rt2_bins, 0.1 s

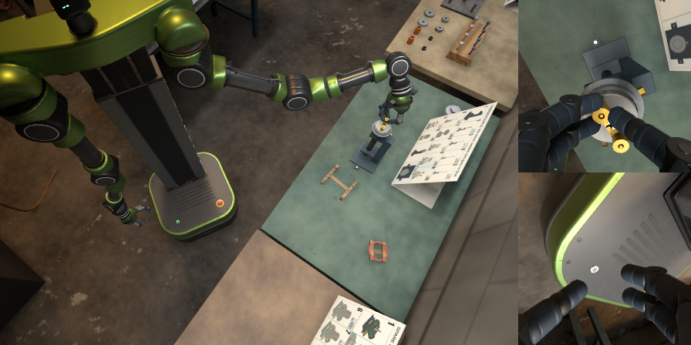R 100 -252 403, -4 54 -84, -72 57 40, 29, tips 0 -24 145, 12 23 147, -12 23 146. L 379 851 1023, 1 1 -100, 100 7 1, 5, tips 0 11 144, 12 -10 147, -12 -10 146. Base. Camera 788 142 2042, -37 15 -92, 41 91 -2

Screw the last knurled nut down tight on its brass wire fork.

0 128 128 128 128 128 128 197 128 128 128 128 128 128 128 128 128 127 128 127 129 129 112 255 128 128 128 128 128 128 128 128 128 128 128 128
